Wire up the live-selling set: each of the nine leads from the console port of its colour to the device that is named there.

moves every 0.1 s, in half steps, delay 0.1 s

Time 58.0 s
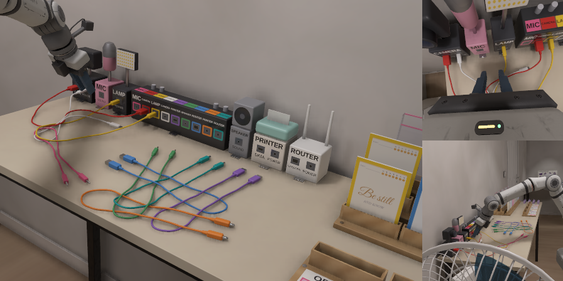C524 R423608549530588537577500437027e397529439

R558512411499512501500
R548510425499508501500
R539510439
R527508458497502500500
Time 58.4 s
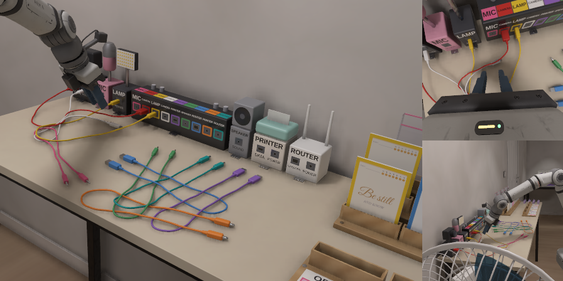C524 R433610534532588535574501432027e399524429

R512504481
hold
hold
hold
R501502501500526500500
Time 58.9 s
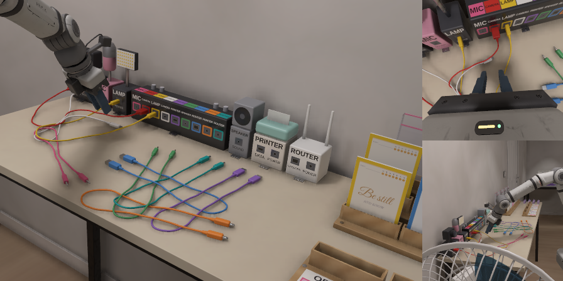C524 R436611530532588534573500432027e399523426

R501504501499550501500
R500506503499560501500
R499502501500562503500
R500502500500562503500
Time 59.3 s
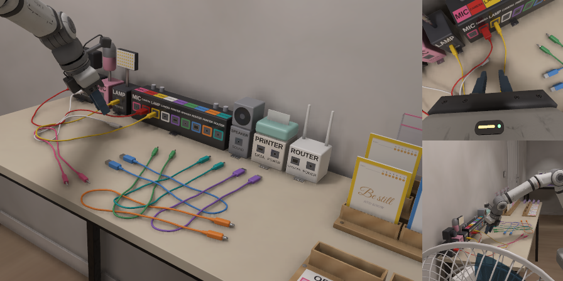C524 R436612530541589521546500411027e398526434

R500504500500562503500
R501504501500560503500
R501502501500560503500
R500504500500562503500
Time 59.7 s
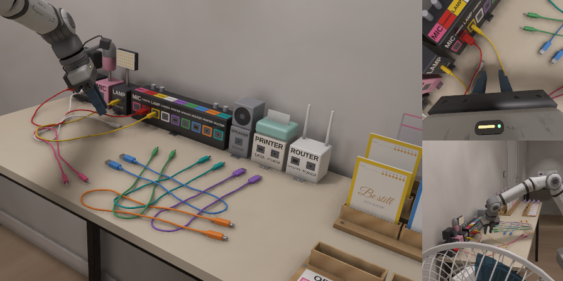C524 R436612530544590501502500400027e399532443

R500506500500560503500
R503512503501548501500
R505518506501536501500
R504514504501520501500
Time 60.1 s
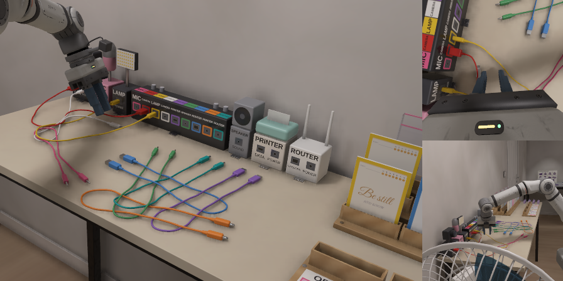C524 R436614531540591485464500407027e401538452

hold
hold
hold
R500516503500498500496
